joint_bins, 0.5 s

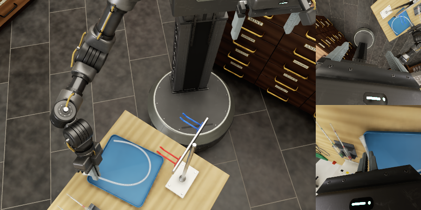R joints 10 31 18 75 -61 -43 159, 527 -504 60, 50 10 -86, -80 44 -41, 6. L joints 158 -4 -119 97 -40 63 -157, 386 -26 631, 0 0 -100, 0 -100 0, 110. Torso joints 861. Camera 781 -305 1160, -42 5 -91, 13 99 0

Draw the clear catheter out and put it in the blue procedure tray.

160 118 133 70 124 111 108 0 128 128 129 129 128 127 129 255 129
